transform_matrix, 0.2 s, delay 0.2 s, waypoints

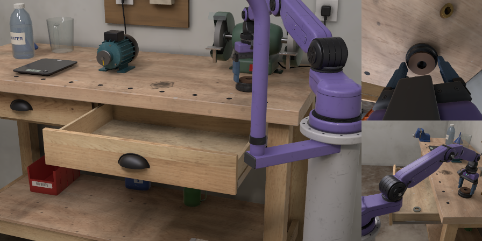R 655 -147 921, 0 0 -100, -18 -98 0, 81. Camera -1015 836 1436, 87 -38 -33, -40 -92 -1
matrix: 0.984 -0.179 0.000 0.655 -0.179 -0.984 -0.001 -0.147 0.000 0.001 -1.000 0.921; gripper: 0.081

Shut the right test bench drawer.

matrix: 0.984 -0.179 0.002 0.654 -0.179 -0.984 0.004 -0.143 0.001 -0.004 -1.000 0.941
